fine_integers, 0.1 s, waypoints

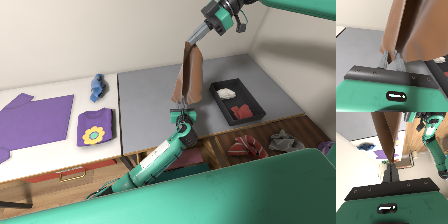R 588 -202 1248, -2 75 -66, -100 -3 -1, 2. L 556 -175 950, 95 -16 -27, -17 -99 0, 22. Base. Head -12 54. Camera 126 -18 1507, 57 -12 -81, -21 -98 0
58765,-20179,124841,-17519,16900,7783,188,55578,-17488,95042,24164,-2060,18301,2240,0,0,0,-2114,9416

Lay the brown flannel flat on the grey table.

58767,-20239,124835,-17562,16859,7769,291,55549,-17539,95024,24132,-2097,18266,1355,-30,-5,0,-2149,9405
